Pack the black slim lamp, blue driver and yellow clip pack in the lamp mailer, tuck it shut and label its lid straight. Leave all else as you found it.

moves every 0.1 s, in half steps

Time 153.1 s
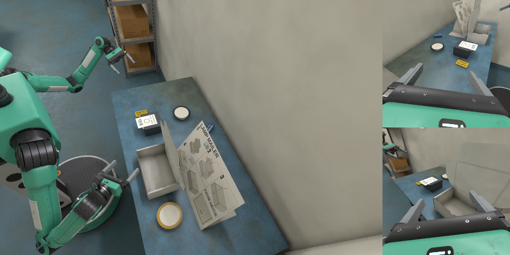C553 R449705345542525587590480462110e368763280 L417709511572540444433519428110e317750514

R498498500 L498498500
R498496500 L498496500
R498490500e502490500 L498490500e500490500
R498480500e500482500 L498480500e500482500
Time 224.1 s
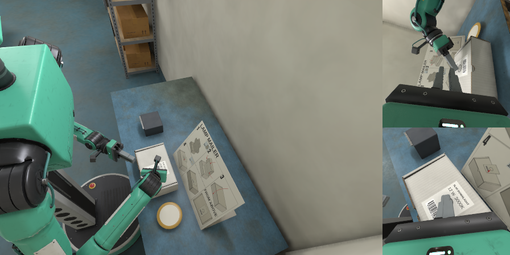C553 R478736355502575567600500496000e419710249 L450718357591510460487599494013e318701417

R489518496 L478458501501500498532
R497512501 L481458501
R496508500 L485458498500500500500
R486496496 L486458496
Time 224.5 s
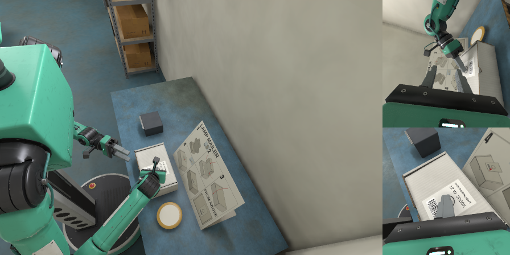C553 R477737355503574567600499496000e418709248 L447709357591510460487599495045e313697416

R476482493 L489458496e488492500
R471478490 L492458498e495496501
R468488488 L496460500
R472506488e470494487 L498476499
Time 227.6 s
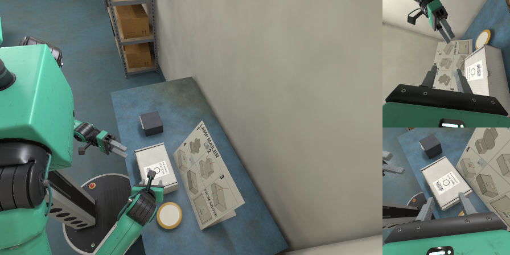C553 R479705326502574567600500497060e420692222 L446700356591510460487599495045e311696416

hold
hold
hold
hold
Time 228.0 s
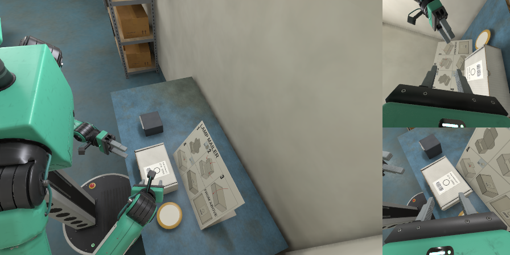C553 R479705326502574567600500497060e420692222 L446700356591510460487599495045e311696415

done
